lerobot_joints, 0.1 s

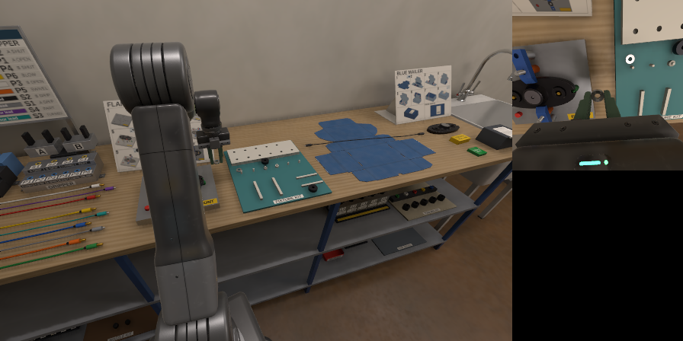R joints 15 39 71 0 70 -5, 581 -207 124, 0 0 -100, -18 -98 0, 23. Torso joints 454. Camera -92 -39 627, 69 -35 -63, -45 -89 0
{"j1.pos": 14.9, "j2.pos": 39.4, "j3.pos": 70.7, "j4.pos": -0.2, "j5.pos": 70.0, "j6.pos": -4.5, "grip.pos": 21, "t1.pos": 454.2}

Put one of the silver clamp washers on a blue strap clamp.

{"j1.pos": 9.0, "j2.pos": 40.4, "j3.pos": 68.2, "j4.pos": 0.1, "j5.pos": 71.5, "j6.pos": 1.3, "grip.pos": 11, "t1.pos": 454.2}
